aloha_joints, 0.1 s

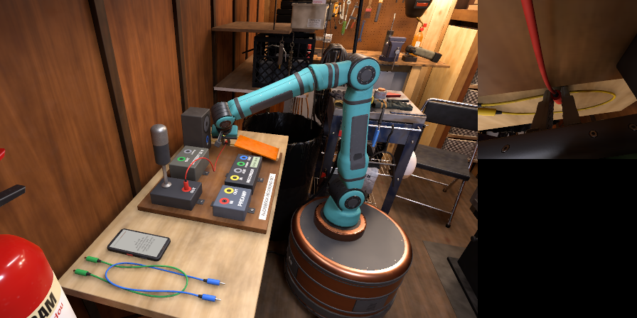R joints -42 4 109 -35 76 110, 582 300 16, 30 -47 -83, 84 54 0, 14. Camera -136 1185 596, 51 -70 -51, -80 -60 2
[-0.729, 0.062, 1.901, -0.604, 1.334, 1.927, 0.12]

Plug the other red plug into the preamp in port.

[-0.731, 0.054, 1.885, -0.600, 1.355, 1.914, 0.00]
